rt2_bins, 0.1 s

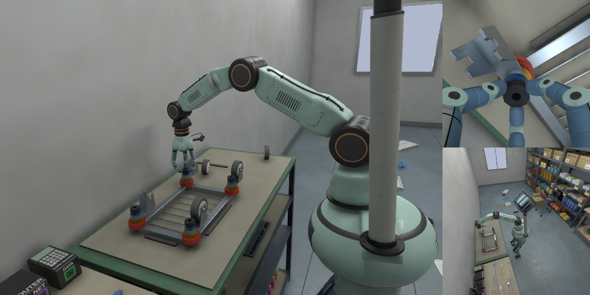R 617 -138 105, 0 0 -100, -41 91 0, 26, tips 0 -21 146, 18 10 146, -18 11 146. Base. Camera 15 852 607, 38 -86 -34, -92 -39 -4

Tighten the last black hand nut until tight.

0 128 128 128 127 128 86 235 128 129 127 127 127 127 129 127 127 128 128 128
